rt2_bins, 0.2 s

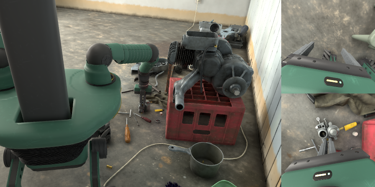R 474 -468 67, 3 -1 -100, -26 -97 0, 8. L 389 224 260, 0 0 -100, 0 -100 0, 110. Base. Camera -936 -197 1036, 84 -15 -52, -16 -99 3

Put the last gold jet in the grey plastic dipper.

0 128 128 129 128 128 128 255 128 128 128 128 128 128 0 128 128 128
